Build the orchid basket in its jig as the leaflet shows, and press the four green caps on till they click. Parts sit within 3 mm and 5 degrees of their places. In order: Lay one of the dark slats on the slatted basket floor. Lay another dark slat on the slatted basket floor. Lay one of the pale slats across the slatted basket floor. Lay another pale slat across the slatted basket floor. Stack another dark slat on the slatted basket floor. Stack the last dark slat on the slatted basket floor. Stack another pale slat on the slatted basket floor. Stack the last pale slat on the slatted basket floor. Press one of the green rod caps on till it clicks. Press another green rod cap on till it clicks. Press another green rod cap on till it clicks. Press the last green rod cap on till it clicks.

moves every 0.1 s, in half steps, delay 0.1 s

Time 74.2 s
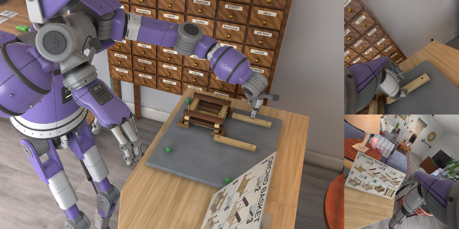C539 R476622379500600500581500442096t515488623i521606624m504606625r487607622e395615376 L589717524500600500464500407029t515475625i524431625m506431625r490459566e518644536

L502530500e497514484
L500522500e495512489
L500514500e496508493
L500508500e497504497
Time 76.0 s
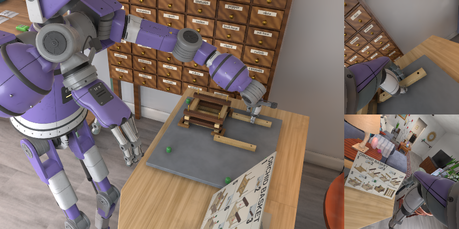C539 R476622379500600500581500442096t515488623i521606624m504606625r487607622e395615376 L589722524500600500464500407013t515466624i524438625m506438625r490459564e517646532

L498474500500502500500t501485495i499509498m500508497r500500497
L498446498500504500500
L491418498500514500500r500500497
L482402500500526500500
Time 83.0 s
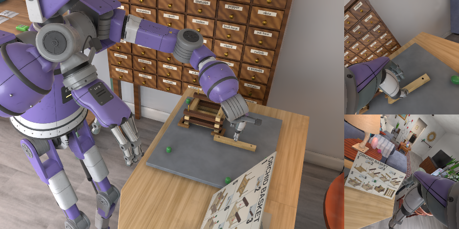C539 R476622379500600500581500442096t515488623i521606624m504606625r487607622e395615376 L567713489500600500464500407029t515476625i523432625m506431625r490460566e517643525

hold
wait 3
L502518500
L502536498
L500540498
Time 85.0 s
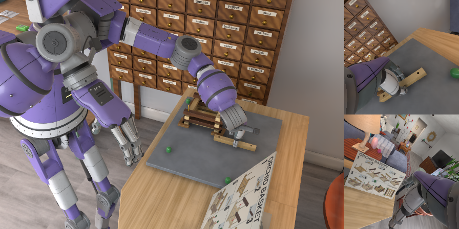C539 R476622379500600500581500442096t515488623i521606624m504606625r487607622e395615376 L567722489500600500464500407016t515469625i523438626m506438626r490460566e516648521

Lt500495499i500501500m500502499
Lt501489496i499503498m500504497r500500498
Lt502484494i499506497m499506496r500500497
Lt501484494i499507497
L500484500t501485495i499508498m499508497r500500497
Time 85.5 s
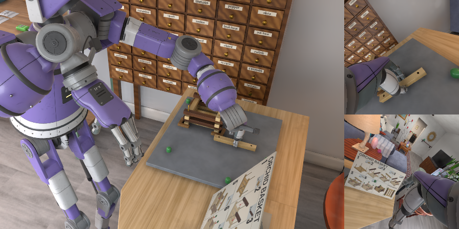C539 R476622379500600500581500442096t515488623i521606624m504606625r487607622e395615376 L567723489500600500464500407013t515467624i523438625m506439625r490459564e516648521

L500456500r500500497e509472514
L498424502500502500500e514454528
L495396505500504500500r500500497e515446538
L485398518500518500500e512446563
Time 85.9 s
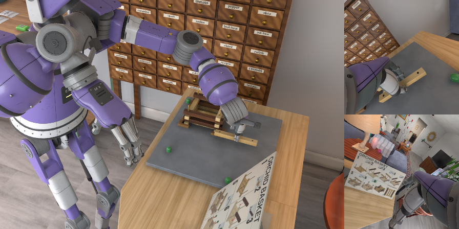C539 R476622379500600500581500442096t515488623i521606624m504606625r487607622e395615376 L567713489500600500463500407013t515467624i524439625m506439625r490459561e518643525

L467418538500538502500r500499497
L453450556500554502500
L448478561500560502500
L444494564500564502500r500499498
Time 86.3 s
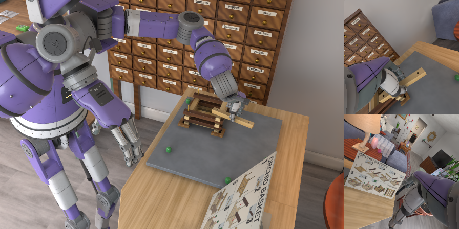C539 R476622379500600500581500442096t515488623i521606624m504606625r487607622e395615376 L559695498501600500436501423013t515467624i524439626m506439625r490459558e517632551

L444498562500564502500
L444500560500562502500
L446500559500562502500
L444500562498564500500
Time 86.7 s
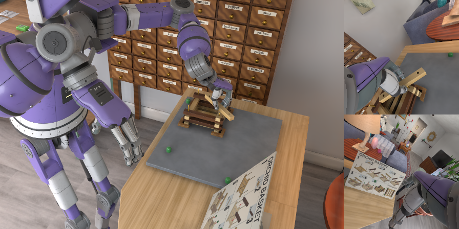C539 R476622379500600500581500442096t515488623i521606624m504606625r487607622e395615376 L547695511500600500408500461013t515467624i524439626m506439625r490458556e505630576

L444500562498564500500
L444500560500562502500
L446498559500562502500
L452500554500556502500e390486569
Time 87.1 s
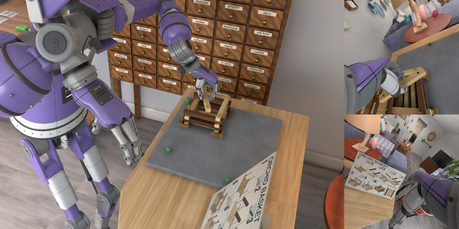C539 R476622379500600500581500442096t515488623i521606624m504606625r487607622e395615376 L535695524500600500400500508013t515467624i524439626m506439625r490458556e483626597

L463500545498544500500
L477500528498528500500
hold
hold
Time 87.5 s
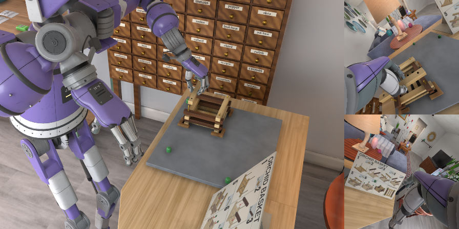C539 R476622379500600500581500442096t515488623i521606624m504606625r487607622e395615376 L527695532501600500407500536013t515467624i524439626m506439625r490458556e469624604

hold
hold
hold
hold
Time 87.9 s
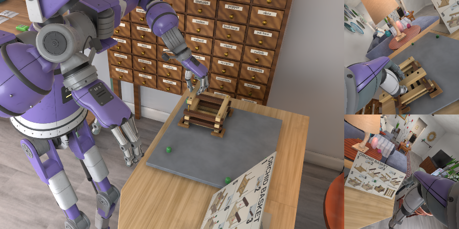C539 R476622379500600500581500442096t515488623i521606624m504606625r487607622e395615376 L528695532500600500407500536013t515467624i524439626m506439625r490458556e470624604

L500500500
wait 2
L496510501497502495500
L490518502494504491500t500486496i499509497r499499500
L492520502
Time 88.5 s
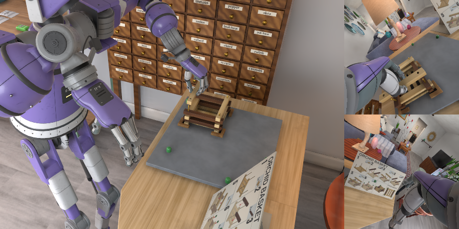C539 R476622379500600500581500442096t515488623i521606624m504606625r487607622e395615376 L527696532503600498407503537013t515467624i524439626m506439625r490458556e469624604

L496518501
L500516500
L500516500t502484495
L500518500
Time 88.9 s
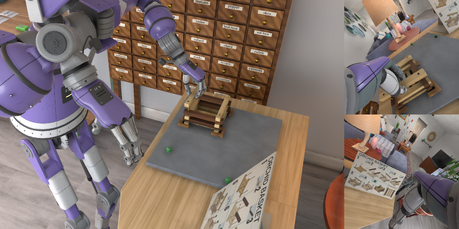C539 R476622379500600500581500442096t515488623i521606624m504606625r487607622e395615376 L527700532504600497407505537013t514468624i524440625m506439625r489457556e469625604

L500522500
L500536500
L500540502
L500526502i499504499
